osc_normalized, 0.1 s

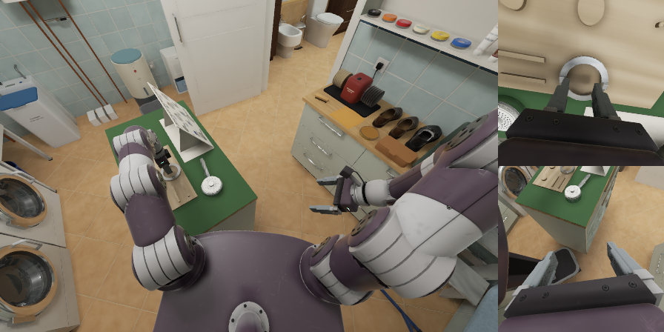R 291 -212 292, 27 63 -73, 94 -34 5, 94. L 505 459 65, -1 -1 -100, 79 61 -2, 44. Base. Camera 13 6 871, 55 3 -83, 6 -100 0

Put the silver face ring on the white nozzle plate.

[0.000, 0.000, 0.000, 0.000, 0.000, 0.000, -1.00, 0.003, 0.004, 0.001, -0.003, -0.001, 0.004, 0.01, 0.000, 0.000, 0.000]
